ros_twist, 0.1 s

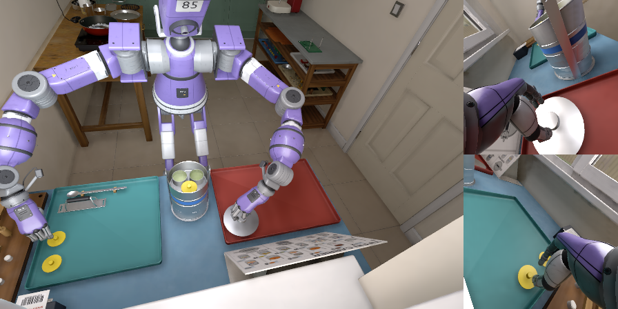R 531 -488 68, 0 0 -100, 88 48 0, 12, tips 15 28 124, 16 66 125, 7 44 74, -10 41 66. L 572 174 72, 0 0 -100, -31 95 0, 52, tips 15 -14 124, 24 -81 125, 6 -80 125, -10 -40 67. Base. Camera 990 -51 879, -65 22 -73, 22 97 10

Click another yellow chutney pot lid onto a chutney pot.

right_twist: {linear: {x: 0.006, y: -0.001, z: -0.055}, angular: {x: 0.00, y: 0.00, z: 0.00}}
right_gripper: {position: 0.012}
right_thumb: {thumb_x: 0.000, thumb_y: 0.000, thumb_z: 0.000}
right_index: {index_x: 0.000, index_y: 0.000, index_z: 0.000}
right_middle: {middle_x: 0.000, middle_y: 0.000, middle_z: 0.000}
right_ring: {ring_x: 0.000, ring_y: 0.000, ring_z: 0.000}
left_twist: {linear: {x: 0.000, y: 0.000, z: 0.000}, angular: {x: 0.00, y: 0.00, z: 0.00}}
left_gripper: {position: 0.052}
left_thumb: {thumb_x: 0.000, thumb_y: 0.000, thumb_z: 0.000}
left_index: {index_x: 0.000, index_y: 0.000, index_z: 0.000}
left_middle: {middle_x: 0.000, middle_y: 0.000, middle_z: 0.000}
left_ring: {ring_x: 0.000, ring_y: 0.000, ring_z: 0.000}
cmd_vel: {linear: {x: 0.000, y: 0.000}, angular: {z: 0.00}}
